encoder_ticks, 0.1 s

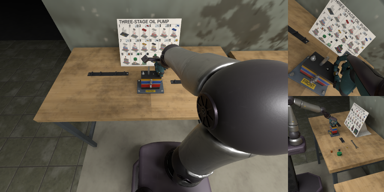R joints -63 7 -57 113 6 26 1, 506 77 118, 0 0 -100, 100 4 0, 0, tips 12 35 107, 25 56 108, 7 45 69, -10 42 62, -22 40 56. Torso joints 570. Camera 13 156 594, 58 1 -82, 2 -100 0
1336,2131,1403,3332,2119,2346,2059,0,12,35,107,25,56,108,7,45,69,-10,42,62,-22,40,56,570

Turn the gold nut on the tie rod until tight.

1339,2133,1404,3333,2122,2345,2057,0,18,42,103,21,50,104,7,45,68,-10,42,61,-22,40,56,570
